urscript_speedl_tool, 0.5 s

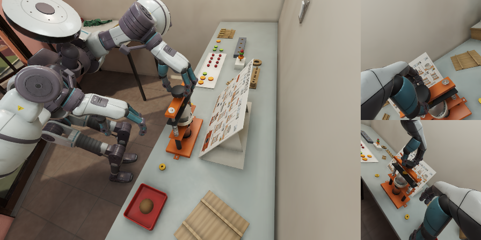R -238 430 358, 0 100 0, 100 0 3, 96, tips 22 0 153, 34 116 155, 9 117 155. L -54 401 515, 0 100 0, -94 0 35, 47, tips 22 -23 153, 34 -91 155, 9 -91 154. Base. Camera 697, -8 74 66, 99 11 0

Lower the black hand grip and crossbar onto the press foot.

speedl(in_tool([0.000, 0.000, 0.000, 0.00, 0.00, 0.00]), a=5) # right
rq_move(48) # right
set_thumb([0.000, 0.000, 0.000]) # right
set_index([0.000, 0.000, 0.000]) # right
set_middle([0.000, 0.000, 0.000]) # right
speedl(in_tool([-0.001, -0.005, 0.019, 0.00, 0.00, 0.00]), a=5) # left
rq_move(185) # left
set_thumb([0.000, 0.000, 0.000]) # left
set_index([0.000, 0.000, 0.000]) # left
set_middle([0.000, 0.000, 0.000]) # left
set_base([0.000, 0.000, 0.000])
